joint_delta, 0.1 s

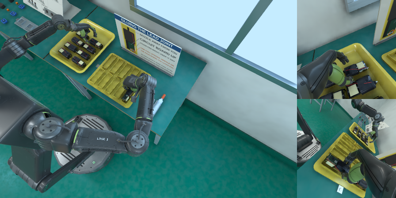R joints 66 64 -75 92 117 -68 -74, 440 -264 864, 1 5 -100, -3 100 5, 27, tips 15 25 124, 24 67 125, 6 67 125, -10 43 56, -22 42 51. L joints 46 35 -41 84 50 -62 35, 606 177 853, -1 -34 -94, -100 3 0, 49, tips 14 -15 124, 24 -78 125, 6 -79 125, -10 -40 66, -22 -39 59. Torso joints 393. Base. Camera 145 -580 1797, 30 20 -93, 55 -84 0

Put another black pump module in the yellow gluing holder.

R485497500492502510486485t502516495i499491498m499492497r500500500l500500500 L492495498486496516492499t500500500i500500500m500500500r500500500l500500499
